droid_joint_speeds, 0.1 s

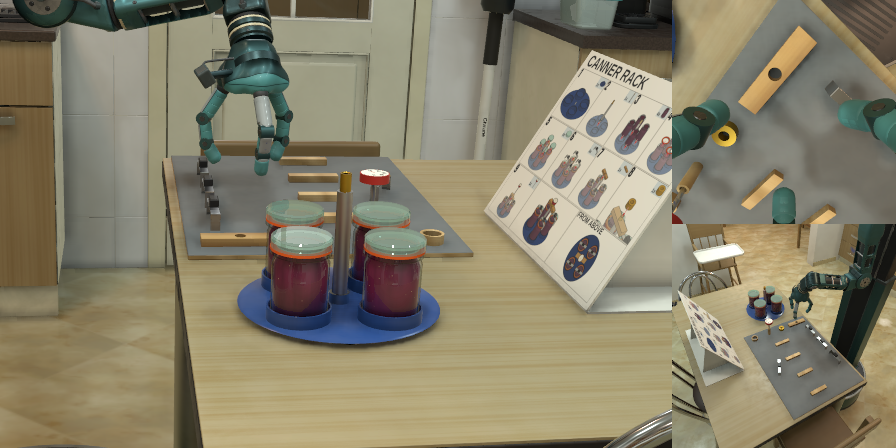R joints 22 -14 118 -38 -87 -115, 279 -154 127, 0 -1 -100, 1 100 -1, 84, tips 0 -50 152, 43 25 152, -43 25 152. Torso joints 783. Base. Camera -175 -1592 509, 36 88 -30, 93 -36 5

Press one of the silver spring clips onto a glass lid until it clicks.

[-1.37, -0.19, -0.04, -0.15, -0.44, 0.81, 0.43, 0.000, 0.000, 0.000, 0.000, 0.000, 0.000, 0.000, 0.000, 0.000, 0.000, 0.000, 0.000, 0.00]
